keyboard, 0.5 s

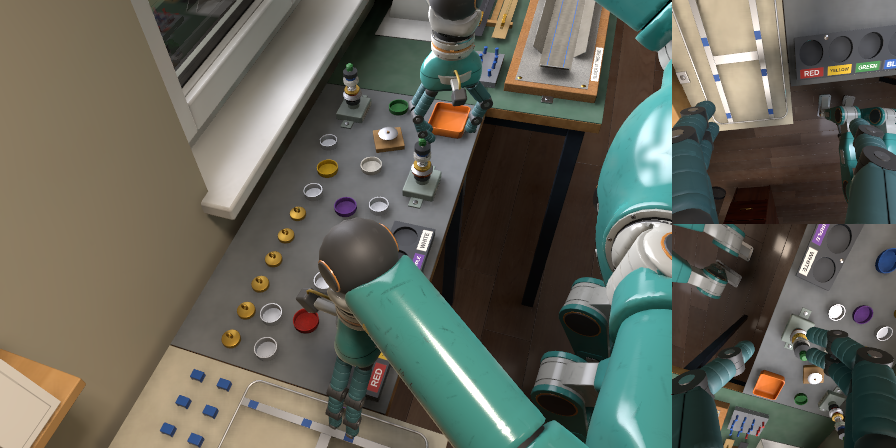R 115 640 719, 0 100 0, -100 0 -8, 51, tips 0 -39 146, 12 30 147, -12 30 147. L -24 659 311, 0 100 0, 50 0 86, 126, tips 0 75 145, 12 -74 147, -12 -74 147. Base. Camera 834, -8 77 64, 99 11 0

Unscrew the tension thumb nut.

R> a11 r1 w17 e20 x23 thumb 0 12 -2 index 0 -8 -1 middle 0 -8 -1
